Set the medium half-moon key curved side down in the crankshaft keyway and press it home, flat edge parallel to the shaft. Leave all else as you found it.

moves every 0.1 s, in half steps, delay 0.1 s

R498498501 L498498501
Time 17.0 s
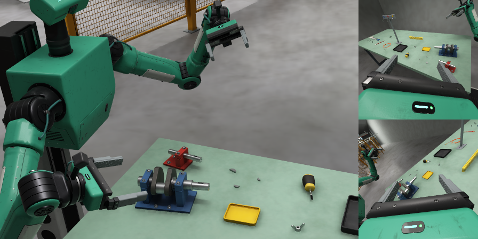C529 R459663483579529555549524416110e367718488 L529655640511528405404529497110e490715735

Le499488516
Le492468544
Le487456560
Le487452560
L497500502e487450555
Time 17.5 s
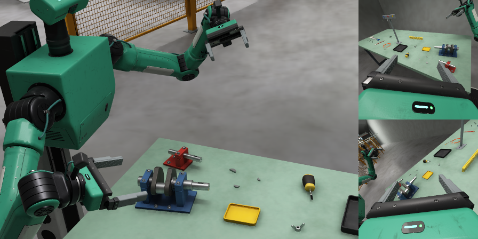C529 R459663483579529555549524416110e367718488 L529655640511528405404529497110e488709743

Le487448548
Le489456537
R497498502
hold
hold
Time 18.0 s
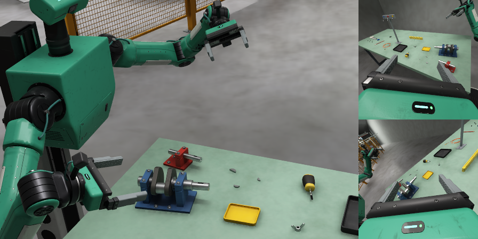C529 R459663483579529555549524416110e367718488 L529655640511528405404529497110e485698755

L498514479501504502500
L497530453505508504500
L498544433507510507500
L496552423509512506500
L494556417509512506500
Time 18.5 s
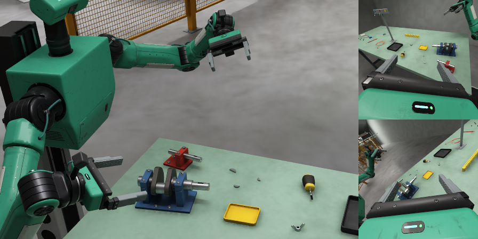C529 R459663483579529555549524416110e367718488 L529663628504532405403525504110e490700748

L494556417508512509492
L494556417508514509500
L494556417509514506478
L497556417509512506500
L495556419510512508476
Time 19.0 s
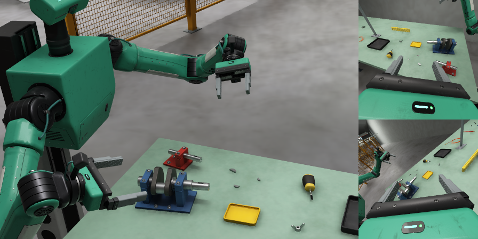C529 R459663483579529555549524416110e367718488 L528679604489540409403518519080e499706727

L495556419510512508500
L495556419509512506476
L496554420509512506500
L495554421510510508491
L495556426509508506500
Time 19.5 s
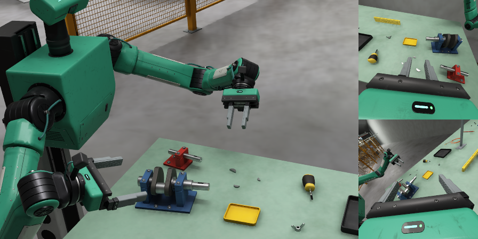C529 R459663483579529555549524416110e367718488 L527694583476546414405509531035e504709705

L495556433508508504500
L494554441505508504500
L491554448504506502500
L492556452504504502500
L491554458
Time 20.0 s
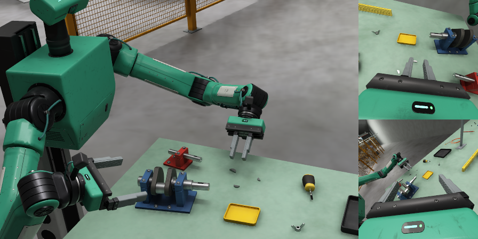C529 R459663483579529555549524416110e367718488 L525712562467551421408502540027e504711687

L492546467501500502500
L493534476501502502500
L497516488
hold
L499498503
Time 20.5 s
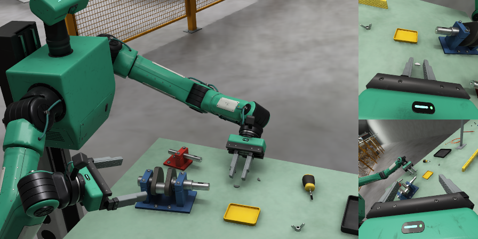C529 R459663483579529555549524416110e367718488 L524721555465551422409500541027e502714679

hold
hold
hold
L498496504
hold
L498496504
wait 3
L498502501
L497506499500498500500
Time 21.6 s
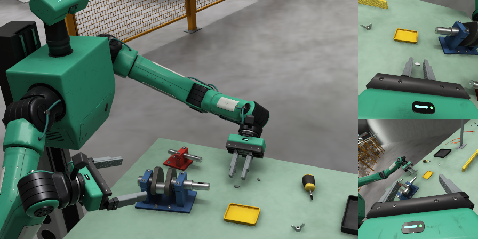C529 R459663483579529555549524416110e367718488 L524721555465551422409500541027e502714679

L496508498
L496508498
L496508498
L496508498
L496508498
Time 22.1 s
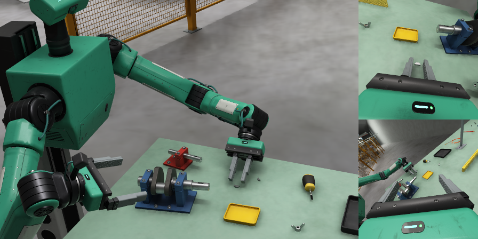C529 R459663483579529555549524416110e367718488 L523724554465551421408500540027e501715678

L494508499
L494506499
L496504498
L497504499500498500500
L497504499
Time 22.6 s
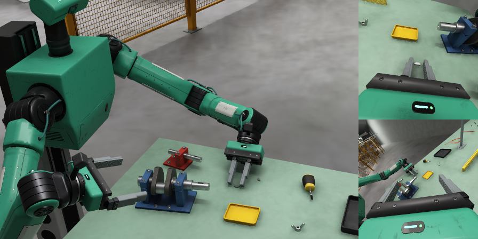C529 R459663483579529555549524416110e367718488 L522726553465551421408500540027e500717678

L497504499
L499498503
hold
hold
hold
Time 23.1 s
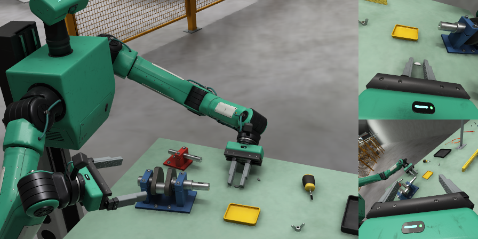C529 R459663483579529555549524416110e367718488 L522727553466551421408500539027e500717678

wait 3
L501498504499500498493
hold
L499498503500500500500
hold
hold
L499498503500500500495
hold
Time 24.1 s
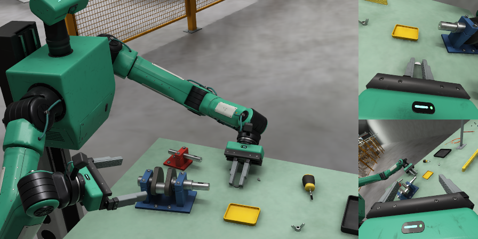C529 R459663483579529555549524416110e367718488 L523727553466551421408500539020e500717678

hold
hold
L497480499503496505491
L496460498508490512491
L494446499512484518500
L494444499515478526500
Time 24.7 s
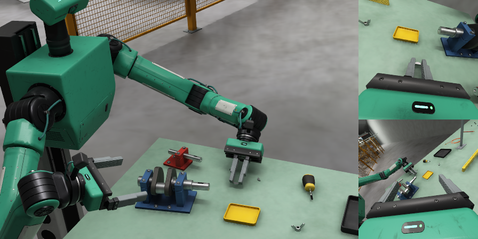C529 R459663483579529555549524416110e367718488 L522722552467552421407495536017e501714678

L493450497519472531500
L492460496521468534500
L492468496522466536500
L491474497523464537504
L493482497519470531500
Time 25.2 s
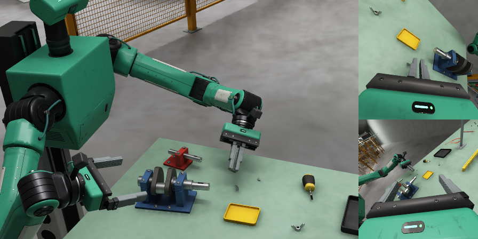C529 R459663483579529555549524416110e367718488 L521710551472557423408462506007e505706677

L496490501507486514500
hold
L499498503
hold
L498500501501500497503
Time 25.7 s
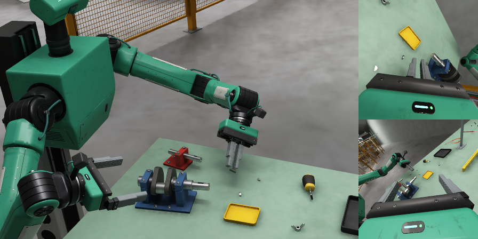C529 R459663483579529555549524416110e367718488 L520708550474560424414450490011e506704676

L501508497503504491500
L504514495505506482500
L508520490505508475500
L508524487506510469505
L510526486507512468500
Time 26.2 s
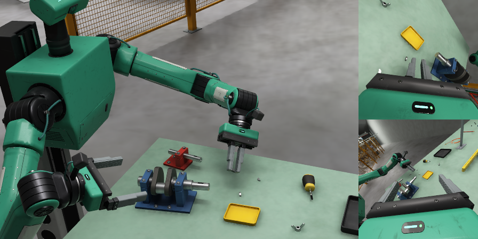C529 R459663483579529555549524416110e367718488 L521712549479565427408461493014e507702674

L511526488509512467500
L511526488509510467500
L508524487506508469500
L508520490505508475500
L505512494504506481503
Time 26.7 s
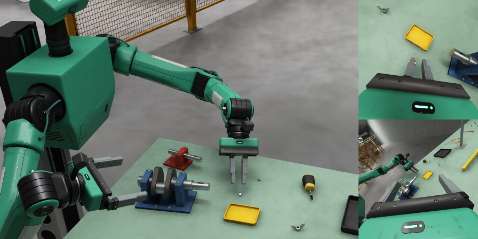C529 R459663483579529555549524416110e367718488 L524720544493575434400491501019e507698669

L503504498
hold
L498498504500500500500
hold
hold
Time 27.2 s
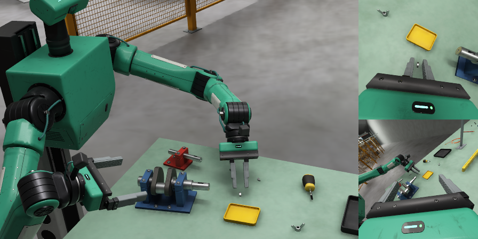C529 R459663483579529555549524416110e367718488 L525722543498576436400500504022e507697668

hold
L498504501500500500497
L498510501
L496514501500498500500
L496516501
L497514499500498500500
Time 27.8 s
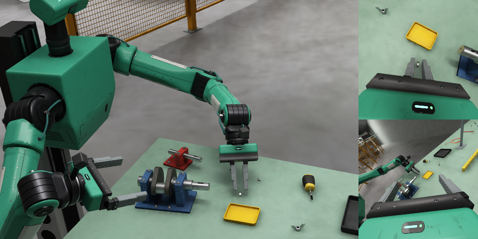C529 R459663483579529555549524416110e367718488 L525724543498577436400500503019e507698668

L498510501
L498504501499498498500
L499500503
L498498504500500500500
L498498504500500500481
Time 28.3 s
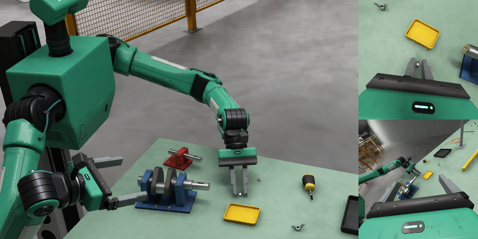C529 R459663483579529555549524416110e367718488 L525727542499576436400500501019e507699668

hold
hold
hold
hold
hold
L499492503500490500500
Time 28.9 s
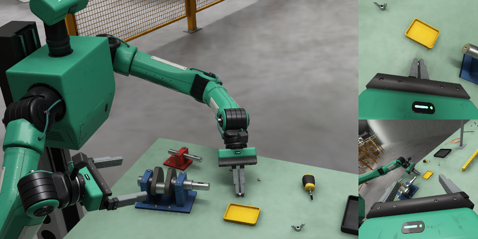C529 R459663483579529555549524416110e367718488 L525727543499577436400500501004e507699668

L499488506500480500500
L500486507500472500500
L500488510500466500500
L501492512500462500500
L502494511500462500500
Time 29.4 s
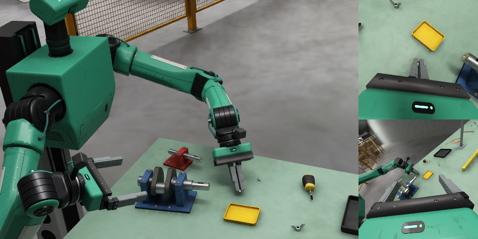C529 R459663483579529555549524416110e367718488 L525725544515577438403500477004e507698670

L500496510500462500500
L500498510500462500500
L500498510500462500500
L500498510500462500500
L498498511499464498500
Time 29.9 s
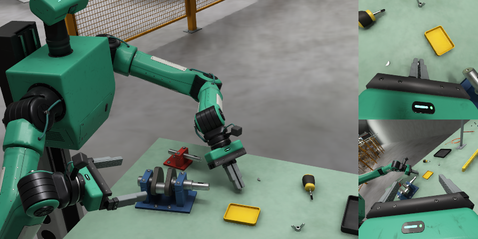C529 R459663483579529555549524416110e367718488 L526724546536577447417500444004e506699668

L499498513499464498500
L499500513500462500500
L498504511500464500500
L498506508502470499500
L498508508502478499500e495494479
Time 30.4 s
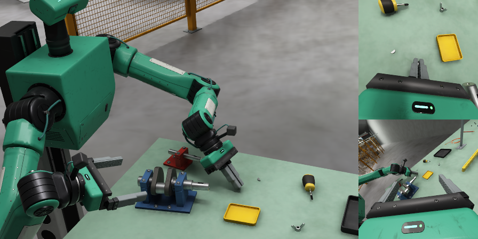C529 R459663483579529555549524416110e367718488 L525725549552576462441500419004e504701662

L499506506500486500500e503484491
L499504506
L498502504e502492496
hold
hold
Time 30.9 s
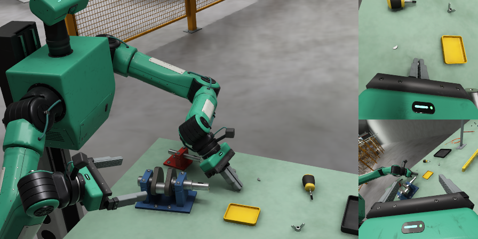C529 R459663483579529555549524416110e367718488 L525727550555576467449500414004e504699659

L498498501500500500500
L499498503500500500514
L499498503
hold
hold
L498496501500500500506
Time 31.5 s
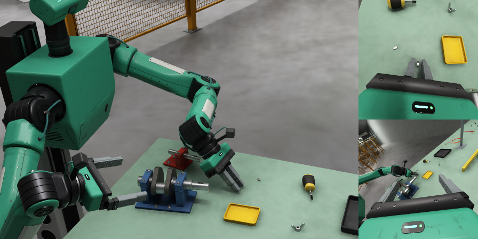C529 R459663483579529555549524416110e367718488 L525727550555577467449500414018e504699659

L498490501499508503500
L499482503499516503500
L501478504499524503500
L499480503498530504500
L499486503498532504500
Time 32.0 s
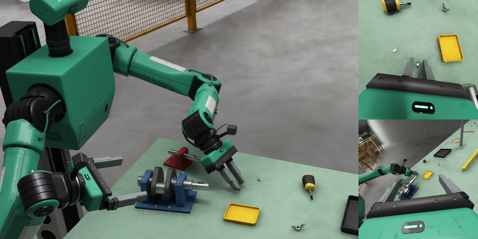C529 R459663483579529555549524416110e367718488 L525724550550578461439499421024e506697662

L499492503498534504500
L499494503498534504500
L499496503495534503503
L498496504495536503500
L498496504498536504500
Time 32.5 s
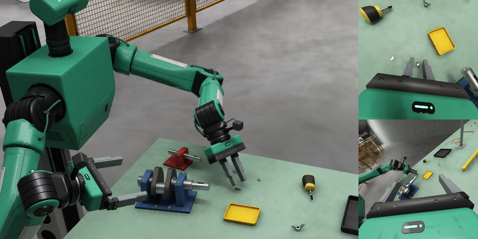C529 R459663483579529555549524416110e367718488 L526722550532578446417495444027e508697671

L499494506497534502500
L498494504495534503500
L498496504495534503500
L499498506491534501500
L499498506487532499500
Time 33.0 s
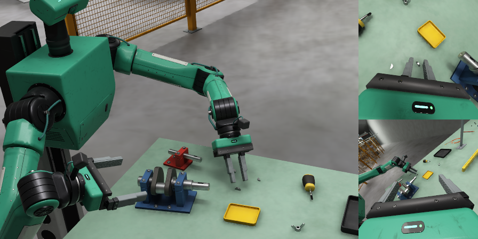C529 R459663483579529555549524416110e367718488 L525721550510576436404491475027e509697676

L498500504487532499500
L501500504484532499500
L499500506484532499500
L499500506484532499500
L498500504484532499500
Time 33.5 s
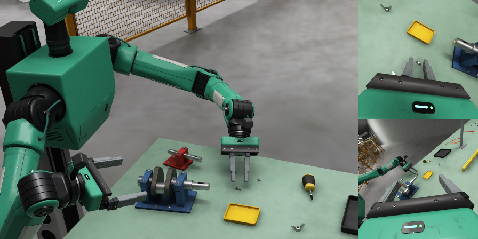C529 R459663483579529555549524416110e367718488 L526722551489568427401491507027e508702680

L497500507484532499500
L497500507484532499500
L497500507484530499500
L497498507484530499500
L497500507486526497500
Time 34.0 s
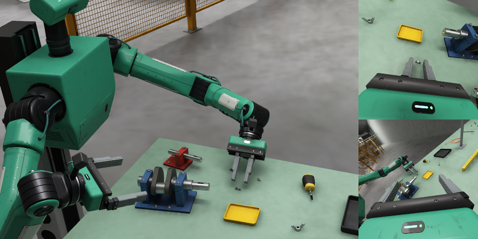C529 R459663483579529555549524416110e367718488 L525722552467557425407495537027e505707677

L499500506489520498500
L498498504494512499500
hold
L499498503
hold
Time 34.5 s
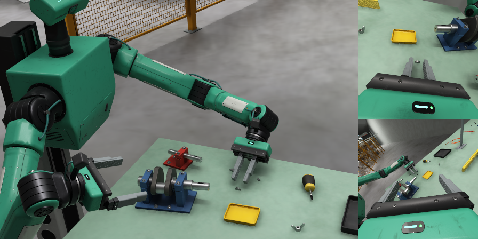C529 R459663483579529555549524416110e367718488 L525723553456551427414500552027e504708674

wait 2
L498498501500498500473
L498500501500494500500
L497504502500494500500
L497508502500496500500
L497510499
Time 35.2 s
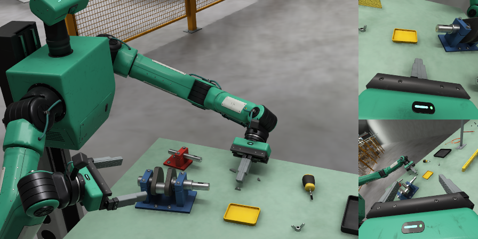C529 R459663483579529555549524416110e367718488 L525723553458552425413500549000e504709675

L497510499
hold
hold
hold
L490498485
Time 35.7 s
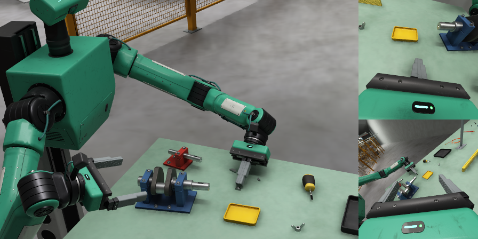C529 R459663483579529555549524416110e367718488 L525725552459552425412500548000e503710675

L482498471
L485498479
L494496495500498500525
L501490504
L505484507500500500523
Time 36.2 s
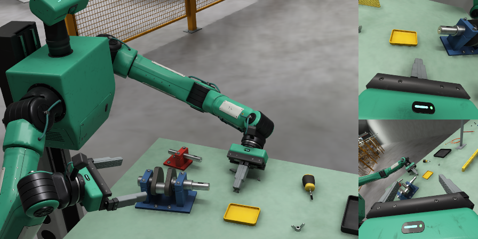C529 R459663482579529555549524416110e367718488 L522725548459552425412500548004e503710671

L505480507
L505480507
hold
hold
hold
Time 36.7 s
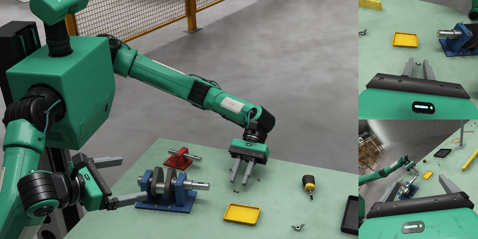C529 R459663483579529555549524416110e367718488 L524722549459552425412500548027e504708672

hold
L498502504500506500473
L498506504500514500500
L497510502499516498500
L496514501499514498500
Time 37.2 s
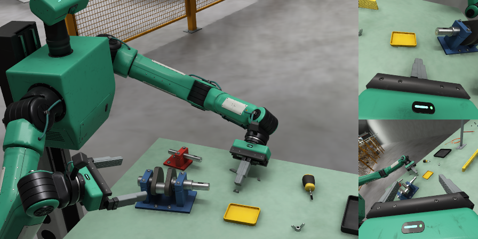C529 R459663483579529555549524416110e367718488 L524723549454552428416500554000e504707670

L497512502500508500500
L497508502500504500500
L493502497
L493498493
L493494493
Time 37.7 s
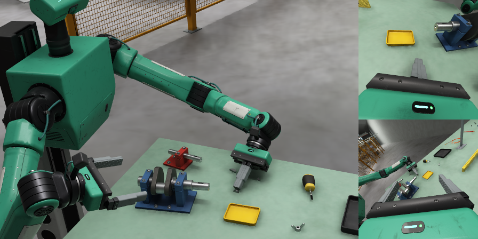C529 R459663483579529555549524416110e367718488 L523726548450552431419500559000e503707666

L491494494
L491494494
L493494493500500500510
L496492498500500500508
L499490503500500500519
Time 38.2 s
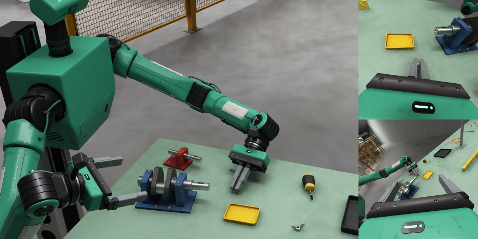C529 R459663483579529555549524416110e367718488 L521725546450552431419500558006e502707665

L505486507
L506484508500500500521
L506488508
L505492507
L502494506
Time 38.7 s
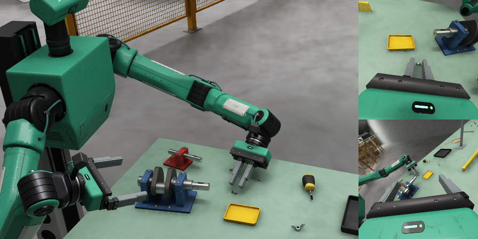C529 R459663483579529555549524416110e367718488 L522722547450552431419500559027e503705665

hold
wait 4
L498500501
L496504501
L494506499500498500500
L493506497
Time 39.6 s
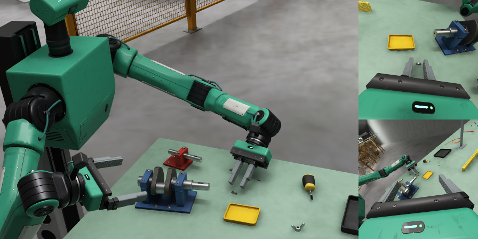C529 R459663483579529555549524416110e367718488 L522722547450552431419500559027e503705665

L492506498500498500500
L493506500
L494506499499498498500
L494506499497496499500
L494506499
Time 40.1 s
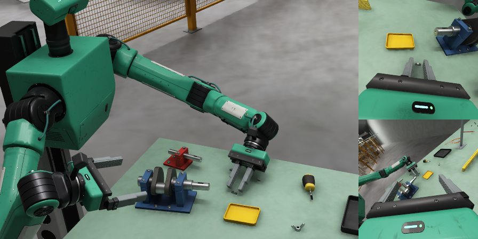C529 R459663483579529555549524416110e367718488 L521725546451552430418500557027e503707665

L496506501
L494504499
L496504501
L496504501
L499498503
